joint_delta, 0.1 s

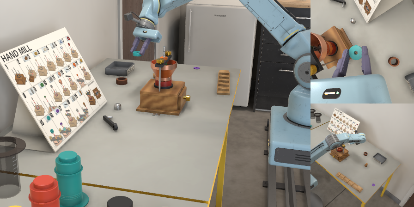R joints 32 48 25 72 6 73 62, 692 -84 933, 23 62 -75, 94 -33 1, 30. Torso joints 427. Base. Camera 230 1432 1312, 23 -91 -35, -97 -25 2

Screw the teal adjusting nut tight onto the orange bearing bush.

R512475537509414634380470 B500500500
